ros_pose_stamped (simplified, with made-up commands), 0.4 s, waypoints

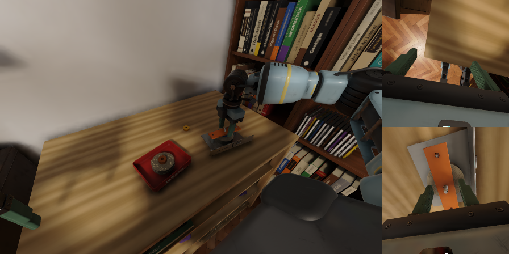R 499 -431 56, 1 0 -100, -98 19 -1, 52. L 441 193 159, 0 0 -100, 0 -100 0, 110. Base. Head -35 40. Camera 213 -49 443, 63 -44 -64, -57 -82 0
right_pose: {position: {x: 0.4994, y: -0.4310, z: 0.0558}, orientation: {x: -0.637, y: 0.771, z: -0.002, w: 0.004}}
right_gripper: {position: 0.0516}
left_pose: {position: {x: 0.4410, y: 0.1932, z: 0.1588}, orientation: {x: 1.000, y: 0.000, z: 0.000, w: 0.000}}
left_gripper: {position: 0.1100}
base: {forward: 0.0000, left: 0.0000, turn_left: 0.000}
head: {pan: -0.610, tilt: 0.690}

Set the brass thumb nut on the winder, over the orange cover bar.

right_pose: {position: {x: 0.5168, y: -0.4190, z: 0.0976}, orientation: {x: -0.684, y: 0.730, z: -0.001, w: 0.004}}
right_gripper: {position: 0.0436}
left_pose: {position: {x: 0.4409, y: 0.1933, z: 0.1589}, orientation: {x: 1.000, y: 0.000, z: 0.000, w: 0.000}}
base: {forward: 0.0000, left: 0.0001, turn_left: 0.000}
